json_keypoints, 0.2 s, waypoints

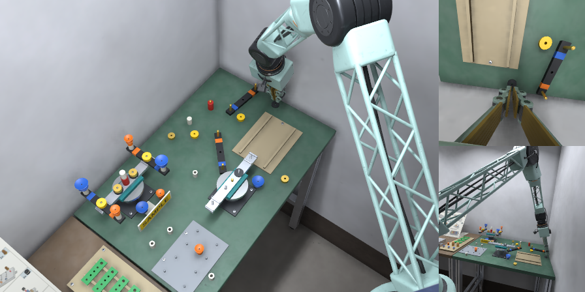R 720 -518 49, 0 -31 -95, 100 0 0, 6. Base. Camera 240 432 1312, 34 -43 -84, -80 -60 -1
{"arm": {"points": [719.4, -480.8, 163.2, 706.4, -518.0, 49.1, 732.7, -517.9, 49.1]}, "base": [0.0, 0.0, 0.000]}

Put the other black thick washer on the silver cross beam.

{"arm": {"points": [720.5, -481.9, 146.2, 706.5, -519.0, 32.1, 734.7, -518.8, 32.1]}, "base": [0.0, 0.1, 0.000]}
